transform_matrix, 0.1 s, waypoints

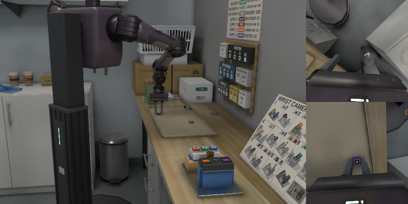R 484 -41 772, 0 0 -100, -68 73 0, 23. L 411 423 975, 0 0 -100, 0 100 0, 110. Base. Camera -879 -1234 1284, 72 65 -24, 67 -74 0
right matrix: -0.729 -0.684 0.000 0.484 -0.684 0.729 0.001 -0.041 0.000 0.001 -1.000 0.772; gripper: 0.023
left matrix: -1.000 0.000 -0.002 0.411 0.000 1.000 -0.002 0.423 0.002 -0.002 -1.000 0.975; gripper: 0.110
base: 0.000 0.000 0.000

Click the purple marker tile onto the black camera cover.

right matrix: -0.729 -0.684 0.000 0.481 -0.684 0.729 0.002 -0.046 -0.002 0.001 -1.000 0.790; gripper: 0.000
